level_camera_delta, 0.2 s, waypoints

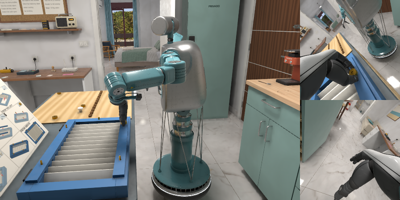R 19 545 1855, 8 100 -1, -99 8 14, 96, tips 15 -12 123, 21 106 124, 4 106 125. L -125 391 848, -1 100 1, 7 1 -100, 20, tips 16 -28 125, 21 -65 126, 4 -61 125. Base. Camera 1340, -1 33 94, 100 2 0

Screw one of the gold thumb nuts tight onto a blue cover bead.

R500500500 L501500500499485498503t500501500i499499500m500497500 B500500500
